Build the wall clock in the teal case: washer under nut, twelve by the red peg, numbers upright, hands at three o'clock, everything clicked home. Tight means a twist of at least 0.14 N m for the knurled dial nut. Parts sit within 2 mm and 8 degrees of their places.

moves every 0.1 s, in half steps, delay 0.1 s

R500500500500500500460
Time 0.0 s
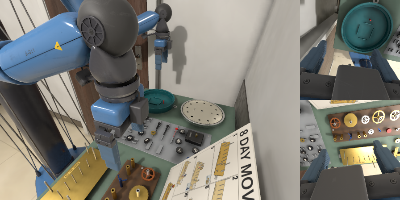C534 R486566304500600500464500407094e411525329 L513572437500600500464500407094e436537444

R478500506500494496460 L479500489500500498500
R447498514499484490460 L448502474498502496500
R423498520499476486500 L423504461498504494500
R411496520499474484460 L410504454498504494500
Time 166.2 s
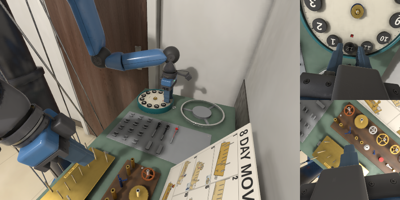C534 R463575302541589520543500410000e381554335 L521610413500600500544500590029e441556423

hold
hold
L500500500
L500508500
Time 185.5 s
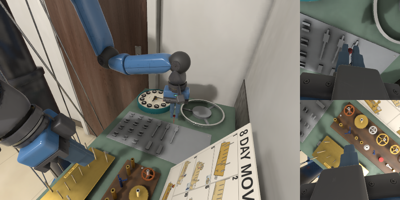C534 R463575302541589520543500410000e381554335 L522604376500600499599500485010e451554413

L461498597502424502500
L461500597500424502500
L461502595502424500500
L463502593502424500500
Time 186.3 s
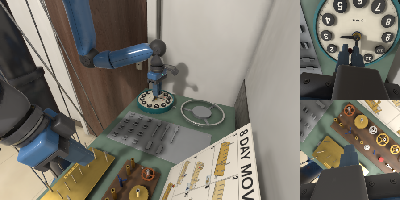C534 R463575302541589520543500410000e381554335 L505604417500600499555501584010e427557425

hold
L500500500500500500500
hold
L500502500
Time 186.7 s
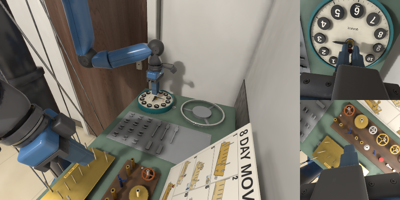C534 R463575302541589520543500410000e381554335 L504604421500600500545500589010e425557425

L500512500
L500522498
L500522498
L500514500
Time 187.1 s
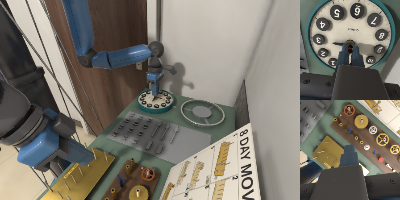C534 R463575302541589520543500410000e381554335 L504607421500600500546500589009e425557425

L500506500
L500506500
L500508500
L500510500
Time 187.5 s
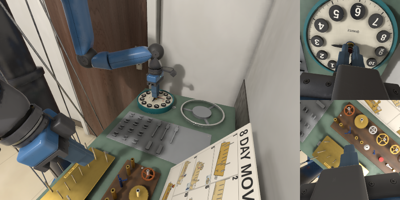C534 R463575302541589520543500410000e381554335 L504609421500600500546500589010e425557425

hold
hold
L500504500
L500500500500500500510
L500500498500500500508
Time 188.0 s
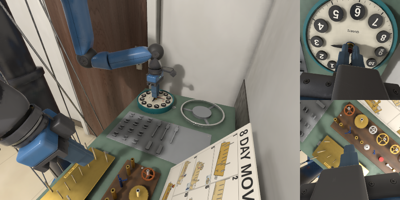C534 R463575302541589520543500410000e381554335 L504609421500600500546500589010e425557425

hold
hold
L500498500
hold
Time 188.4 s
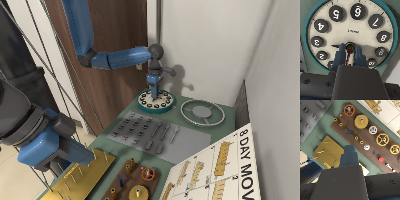C534 R463575302541589520543500410000e381554335 L504609420500600500546500589020e425557425

hold
hold
L500484500
L504470500500506500506
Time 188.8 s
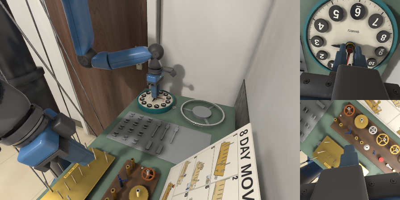C534 R463575302541589520543500410000e381554335 L504608421500600500546500589018e425557425

L526478498500534500500
L548492499500566500500
L560498498500582500500
L564500497500586500500
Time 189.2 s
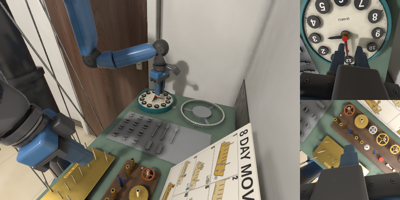C534 R463575302541589520543500410000e381554335 L511604420500600500573500568024e431557424

L566500497500588500500
L564500497500590500500
L564498497500590500500
L564498497500590500500
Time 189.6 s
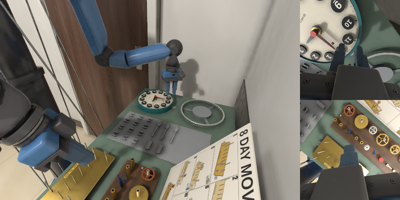C534 R463575302541589520543500410000e381554335 L526605420500600500600500506024e445556424

L564498497500590500500
L564500497500590500500
L562506498498588498500
L560512498498586498500
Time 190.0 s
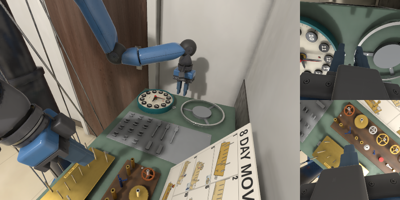C534 R463575302541589520543500410000e381554335 L541605419499600500581501441024e459552423

L548520499500572500500
L532526498500552500500
L516518499500528498500
L504506500500510498500
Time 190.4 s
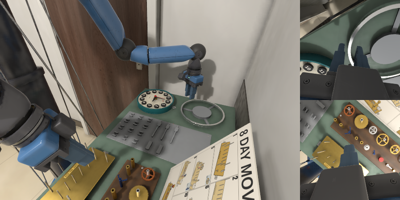C534 R464575302541589520543500410000e381554335 L550610418499600500544500410024e470547422

hold
hold
L500512500
L500526502
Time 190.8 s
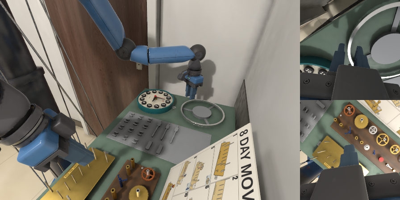C534 R463575302541589520543500410000e381554335 L550610418500600500542500409024e470547422

L500528502
L500522500
L500514500
L500508500
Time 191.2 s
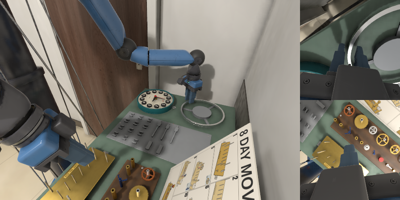C534 R464575302541589520543500410000e381554335 L550616419500600500542500409024e471547422

hold
hold
L500500500500500500476
hold
hold
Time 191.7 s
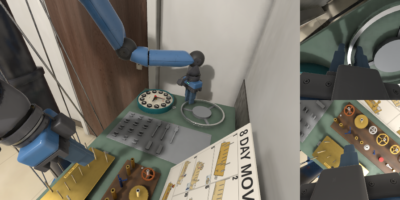C534 R463575302541589520543500410000e381554335 L550617419500600500542500409024e471547422

hold
hold
hold
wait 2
R518508533500504506500 L500480500
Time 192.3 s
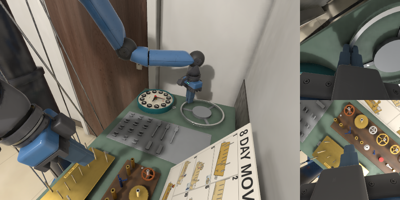C534 R463575302541589520543500410000e381554335 L550617419500600500542500409006e471547422

R539516567499506510500 L496458502
R546520583497508512500 L475446510
R548522585499510512500 L451444522
R548520587499510512500 L426460533
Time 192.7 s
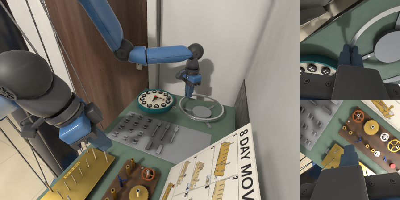C534 R472579316535592516538502407000e379554328 L546608420500600500542500409006e468549423

R548520587499508512500 L409482541500502502500
R550520587499508512500 L401496543
R550520587497510512500 L401500543500502500500
R550522587497510512500 L401502543500502500500
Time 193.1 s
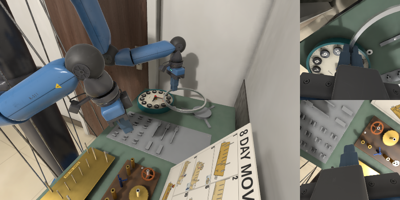C534 R483584335527596512531504405000e391556321 L527604429500600500541500409006e450555425

R548522587499510512500 L401502543
R548520587499510512500 L401502543500502502500
R550520585497508512500 L405504543
R550522585497508512500 L422508536
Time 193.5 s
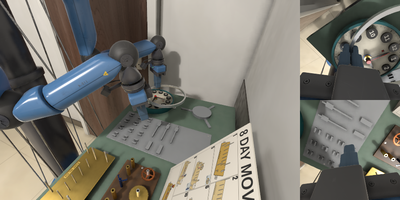C534 R494589354518598508523504403000e409556324 L505604439500600499540499408006e429557424

R548522585497510512500 L446512524502502500500
R548524585497510512500 L473510512
R550524585497510512500
R550524583497510510500 L500500500
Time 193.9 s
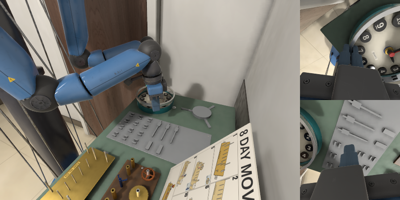C534 R505594373508600504515502401000e427551335 L495606443500600500539500408006e418556421

R548522581497510510500
R541518569497508508500 L500500500498500500500
R532514554498506506500
R516508529
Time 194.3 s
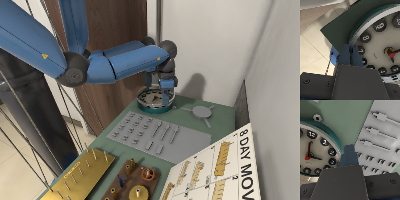C534 R515599390501600500508500400000e444540348 L495606444500600500539500408006e418556421

hold
hold
R500498498500500500500
hold
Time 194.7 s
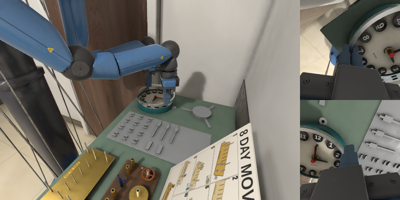C534 R516600392500600500508500400000e448537351 L495606443500600500539500408006e419556421

hold
hold
hold
R495510512 L500514500
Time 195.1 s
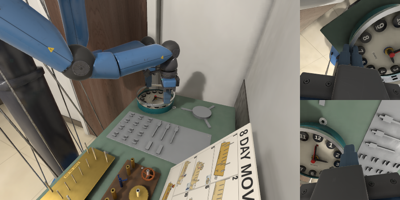C534 R516600392500600500507500400000e448536351 L495606444500600500539500408006e419556421

R490522523 L500526500
R488524525 L498524500
R491522521 L498516500
R495520512 L500506500
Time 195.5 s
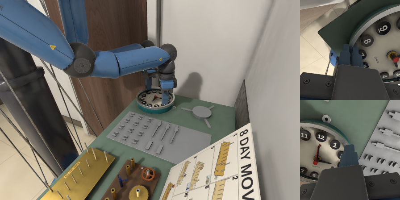C534 R514604397500600500507500400000e448535353 L495611444500600500539500408006e418556421

R496518506
R498516502
R500514500
R500514500 L500504500
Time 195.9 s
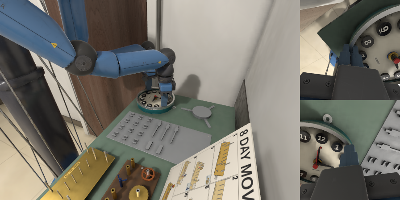C534 R514608398500600500508500400000e449534354 L495611444500600500539500408006e418556421

R500514500 L500508500
R500514500 L500512500
R500520498 L500520500
R500520498
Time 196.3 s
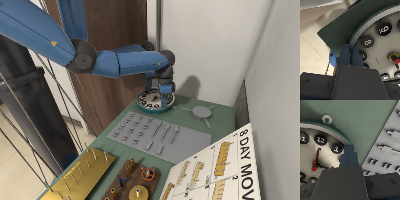C534 R514610398500600500508500400000e449533355 L495612444500600500539500408006e418556421

hold
hold
R500510498 L500508500
R500502498 L500500500500500502512
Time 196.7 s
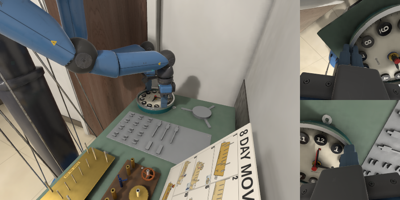C534 R514610398500600500508500400000e450533355 L495612444501600500539500408006e418556421

R500500498
hold
L498498498
R500496498 L498494498
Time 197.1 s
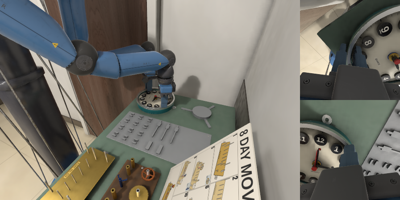C534 R514610398500600500508500400000e449534355 L495612444500600500539500408018e418556421

R500478500 L500478500
R502458496500500500540 L500458502500500500540
R510446473500500500540 L494444502500500500540
R520440450500500500540 L488438505500500502528
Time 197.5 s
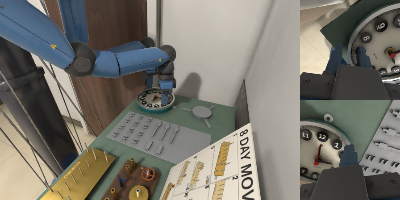C534 R514603397500600500508500400000e448535354 L495605444500600500539500408039e418556421

R522446448500500500540 L486446505
R519456459500500500540 L490458503500500500500
R510476475500500502526 L494476502
hold
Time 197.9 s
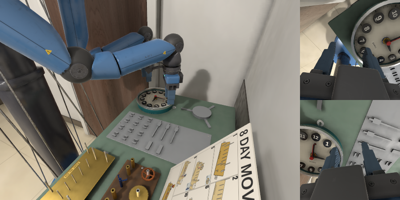C534 R519592387500600501508501400055e448537349 L492594444500600500539500408060e419556421

R500500500498500500500
hold
hold
hold
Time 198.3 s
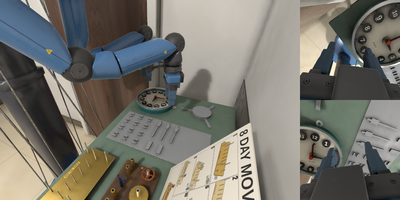C534 R519592386500600500508500400060e449537348 L492594445500600500539500408060e419556421

hold
hold
hold
hold
